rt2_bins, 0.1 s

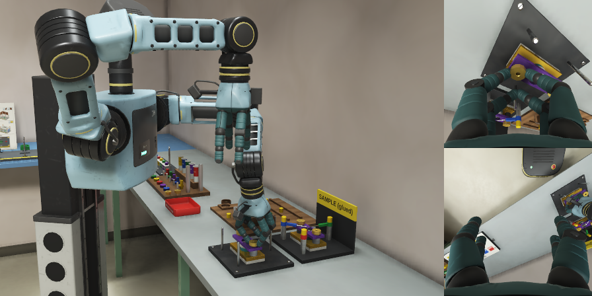R 390 -272 381, 0 0 -100, 0 100 0, 112, tips 19 -66 131, 19 66 131, -19 66 131, -19 -66 131. L 416 30 74, 9 19 -98, -91 42 0, 18, tips 19 17 129, 19 -17 130, -19 -5 126, -19 4 126. Base. Camera 509 -1156 566, -16 97 -20, 99 16 1

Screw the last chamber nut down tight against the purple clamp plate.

0 128 128 128 128 128 128 0 128 128 128 128 128 128 128 128 128 128 128 128 129 126 128 128 128 94 249 128 128 128 128 128 128 128 128 128 128 128 128 128 128 128
